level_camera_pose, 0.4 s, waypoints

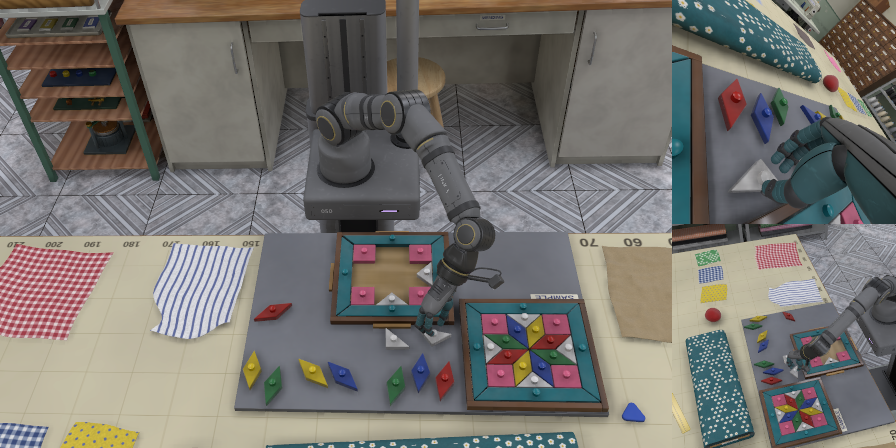R 120 1216 904, 0 100 0, -80 0 -60, 18, tips 13 24 105, 20 55 105, 5 55 106. Base. Camera 1270, -5 71 70, 100 7 0
R530804476500600500420500440018t500500500i500500500m500500500 B500500500

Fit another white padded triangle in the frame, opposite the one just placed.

R530808476500600500420500440018t500499499
